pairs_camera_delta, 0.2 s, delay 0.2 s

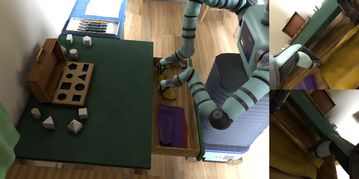R 160 -112 1376, -20 63 75, -98 -18 -12, 0, tips 12 33 105, 18 41 105, 3 42 105. L 150 12 1270, -20 63 75, 98 18 12, 0, tips 12 -32 105, 18 -41 105, 3 -38 105. Base. Camera 1728, 5 -65 -76

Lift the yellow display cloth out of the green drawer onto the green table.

R: position x=+2 y=-7 z=-9 rotation rx=+0.0 ry=+0.1 rz=+0.0 grip=+1 thumb thumb_x=+7 thumb_y=+42 thumb_z=-30 index index_x=-4 index_y=-29 index_z=-19 middle middle_x=+2 middle_y=-16 middle_z=-10 | L: position x=+3 y=-6 z=-8 rotation rx=-0.1 ry=+0.1 rz=+0.0 thumb thumb_x=+8 thumb_y=-43 thumb_z=-29 index index_x=-5 index_y=+28 index_z=-19 middle middle_x=+2 middle_y=+14 middle_z=-10 | base forward=+0 left=+0 turn_left=+0.0
